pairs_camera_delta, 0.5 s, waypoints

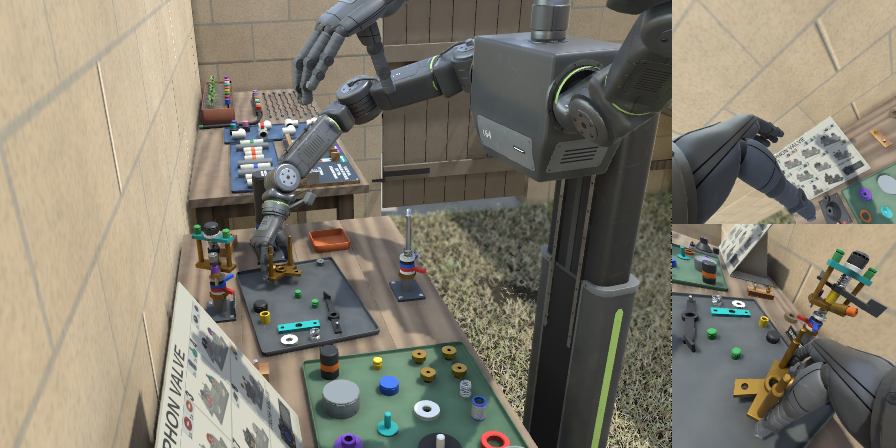R -129 98 1353, 24 95 21, -61 32 -73, 52, tips 12 -6 105, 13 79 106, 5 37 53, -8 35 48, -18 35 43. L 12 -150 681, 3 91 41, 96 -14 25, 81, tips 13 10 103, 18 -89 104, 3 -90 105, -11 -90 102, -24 -88 86. Base. Camera 1522, -3 -91 -40

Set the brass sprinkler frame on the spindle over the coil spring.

R: position x=+0 y=-1 z=-2 rotation rx=+0.0 ry=+0.0 rz=-0.1 grip=-15 thumb thumb_x=+1 thumb_y=+19 thumb_z=+3 index index_x=+1 index_y=-17 index_z=+1 middle middle_x=+0 middle_y=+0 middle_z=+0 ring ring_x=-1 ring_y=+1 ring_z=-1 little little_x=+0 little_y=+0 little_z=+0 | L: position x=+0 y=+0 z=+0 rotation rx=+0.1 ry=+0.0 rz=+0.0 | base forward=+0 left=+0 turn_left=+0.0
